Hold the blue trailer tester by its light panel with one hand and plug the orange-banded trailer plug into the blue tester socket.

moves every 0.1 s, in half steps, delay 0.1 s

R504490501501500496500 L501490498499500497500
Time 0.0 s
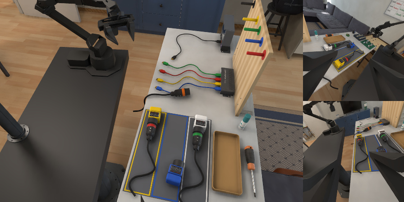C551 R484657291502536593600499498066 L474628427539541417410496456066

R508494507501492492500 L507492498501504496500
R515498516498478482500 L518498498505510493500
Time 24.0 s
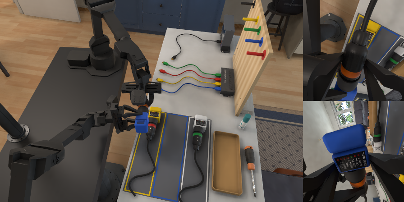C551 R493672365600493497507599493052 L491674383505599488599493488038

R427456573507472494500 L462456436478508496500
R425462572521470495500 L465456440479528492500
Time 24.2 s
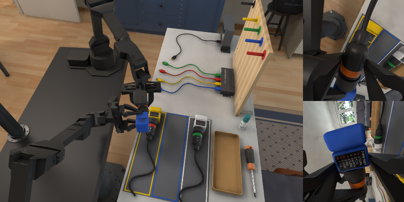C551 R493671365600492497508598483053 L491674383505599488600495501039

L465456440479528492500
R425460572515472495500
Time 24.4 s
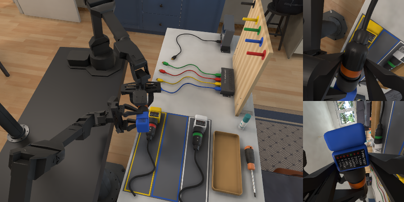C551 R493671366600492497507599486053 L491674383505599487600494497039

hold
hold
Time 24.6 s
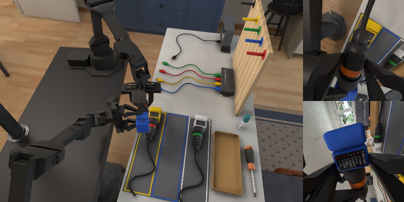C551 R493671366600492497507599488053 L491674383505599487600494494039

hold
hold
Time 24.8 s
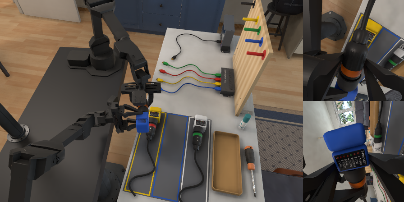C551 R493671366600492497507599488053 L491674383505599487600494494039

hold
hold
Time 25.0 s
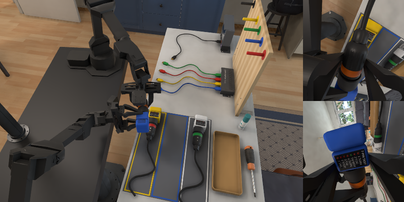C551 R493671366600492497507599488053 L491674383505599487600494494039

R445460554508480495500 L475462454484510496500
R466462538508486495500 L487466467486506497500
R486462520508494495500 L496472481491502496500
R504464501508500495500 L507476494494498498500
R515464489508506497500 L514478503497496497500
R520466480508508497500 L516480508497494497500
R513464488506506496500 L511478504
R506462496506502496500 L508474497495496496500
R503462497 L506474496
R503462499 L506474496493498495500
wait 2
L506474496493498497527
hold
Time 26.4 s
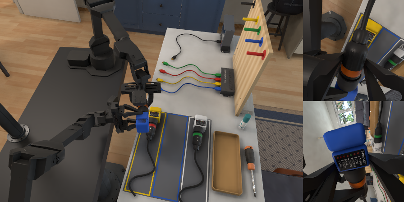C551 R493671366600492497507599488053 L491674382505599487600494494039

R503462499508500495500
hold
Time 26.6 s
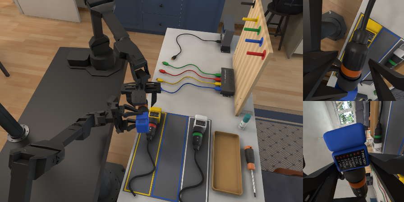C551 R493671366600493497507599488053 L491674382505599487600494495066

hold
L508472497
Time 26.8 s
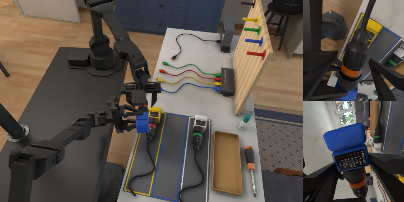C551 R493671365600493497507599488053 L491674382505599487600494495066

L508470497
L510460497493498495500
L510446497491498495500
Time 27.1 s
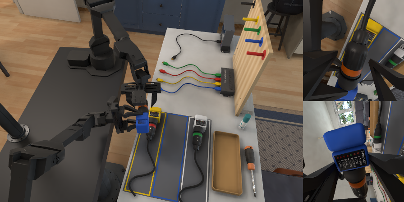C551 R493672365600493497507599488053 L491674382505599487600494495066

L512424502
R506458500508500497500 L512402509490496492500
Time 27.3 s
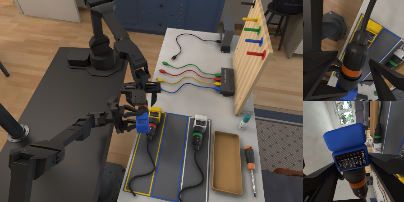C551 R493672365600492497507599488053 L491674383505599488600495495066

R519456484510502506500 L506386524
R534452466514506520500 L494376538
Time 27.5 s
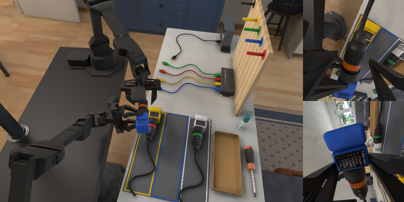C551 R493672365600493497507599488053 L491669383505599487600494495066

R554446442517510539500 L479380556
R569444426520512553500 L467390571495498496500
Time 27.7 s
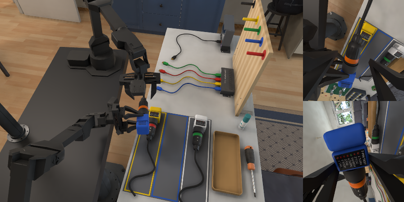C551 R494673364600497497502599488053 L490662386506599487600493495066

R575450417523512562500 L455404584
R574460419526512568500 L451420588
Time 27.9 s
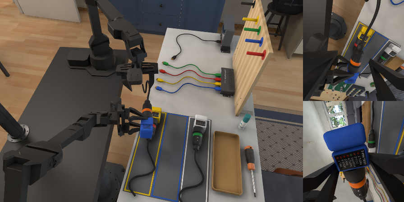C551 R498672359599512494488599490053 L488654391507599486600493496066

R569464426527512568500 L455432579496498499500
R566464435527512568500 L464444566
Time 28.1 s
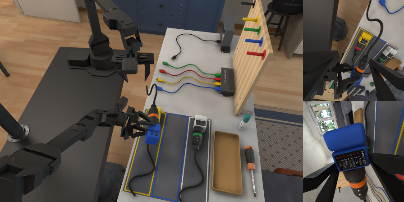C551 R504672352595531491468595494053 L484649397506599487600493496066

R558470443527512568500 L477460543
R553476450528512566500
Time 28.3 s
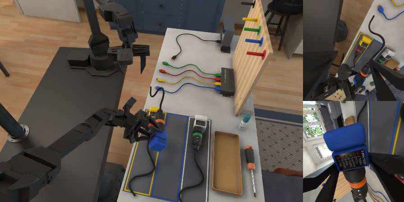C551 R509674346586551489449586498053 L480645403506599487600493496066

R547490456527514568500
R540508462525514569500
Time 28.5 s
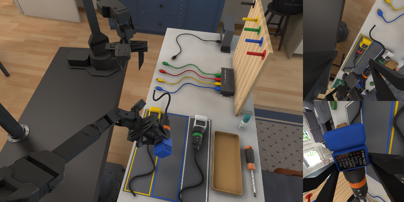C551 R513676341573568488432573503053 L479643405506599487600493496066

R534514466525514569500
R530526473523514569500
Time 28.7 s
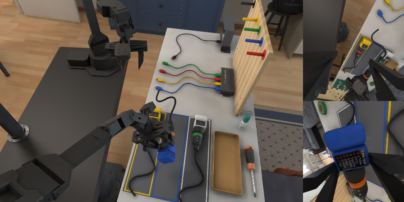C551 R515679337557582489419558509053 L479643405506599487600493496066

R523538479522514571500
R521546484524514567500
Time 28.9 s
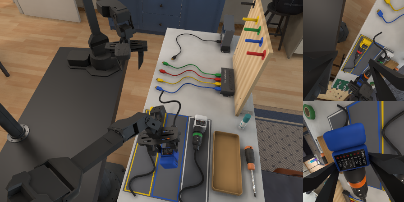C551 R517682334543590491411544512053 L479643405506599487600493496066

R519560490520510555500
R517568496517508539500
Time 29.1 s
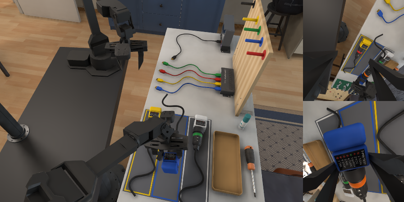C551 R518688331519598494404519518053 L479643405506599487600493496066

R511566500510504523500
R505558504506502511500
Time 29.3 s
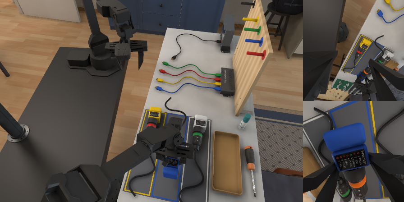C551 R519696330504600497402505522053 L479643405506599487600493496066

R504536506
R508516507
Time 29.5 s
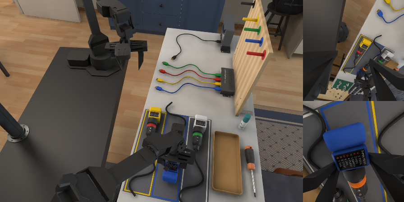C551 R518703329498600498403499522053 L479643405506599487600493496066

hold
hold
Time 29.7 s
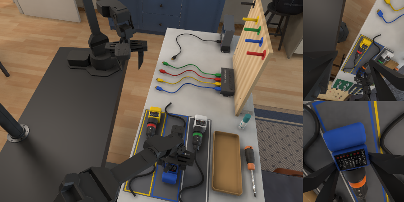C551 R518706330498600499403498523053 L479643405506599487600493496066

hold
R508474507504500495500
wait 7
R508474507504500495514
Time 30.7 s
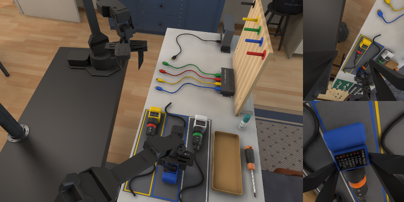C551 R519706330498600499403499522053 L479643405506599487600493496066

R509482505
R508488501503500497500
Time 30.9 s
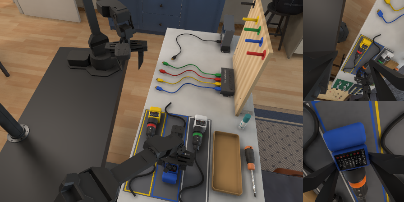C551 R519706330498600499403499522065 L479643405506599487600493496066

R508488501
R510480502
R515462506507500494500
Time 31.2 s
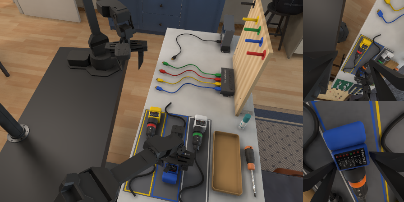C551 R519706330499600499403499522066 L479643405506599487600493496066

R520438510507502492500
R522414510508502490500
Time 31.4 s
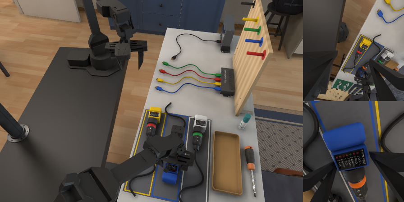C551 R518706330498600499403498522066 L479643405506599487600493496066

R519390505
R510368497
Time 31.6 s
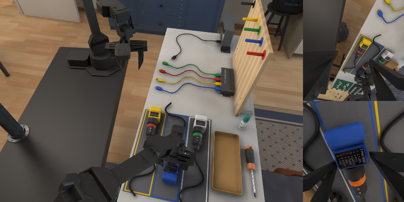C551 R519705330498600499403498522066 L479643405506599487600493496066

R497356486507502492500
R480352473
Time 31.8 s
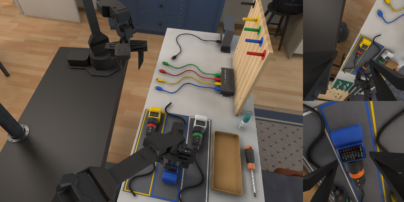C551 R518699330498600499403498522066 L479643405506599487600493496066

R462364460
R458386458
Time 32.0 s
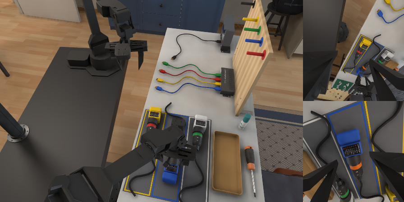C551 R517690329499600500403499522066 L479643405506599487600493496066

R462410464
R475434475
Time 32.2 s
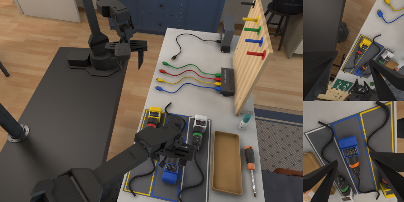C551 R513683325499600500403499522066 L479643405506599487600493496066

hold
hold
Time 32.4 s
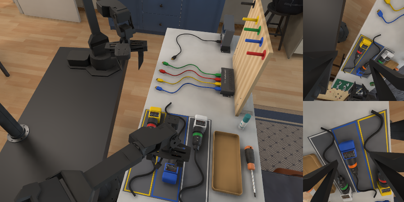C551 R510679323499600500403499522066 L479643405506599487600493496066

hold
hold
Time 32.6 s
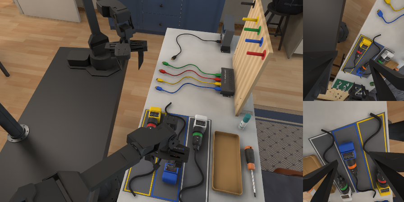C551 R509679322499600500403499522066 L479643405506599487600493496066

hold
hold
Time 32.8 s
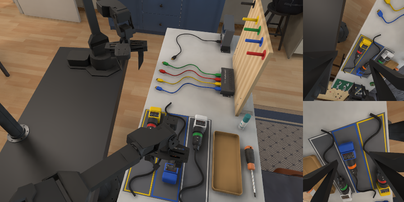C551 R509679322499600500403499522066 L479643405506599487600493496066

hold
hold
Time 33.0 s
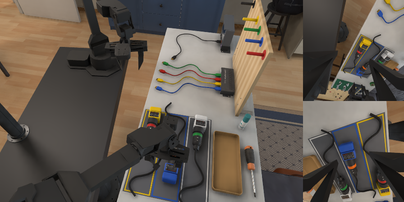C551 R509679322499600500403499522066 L479643405506599487600493496066

hold
hold
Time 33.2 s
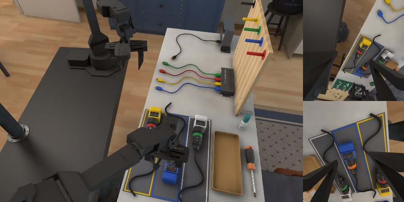C551 R509679322499600500403499522066 L479643405506599487600493496066

hold
hold
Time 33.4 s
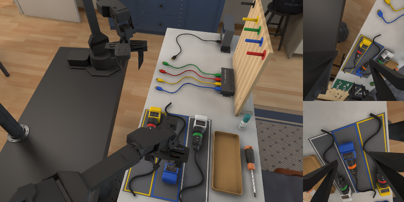C551 R509679322499600500403499522066 L479643405506599487600493496066

done
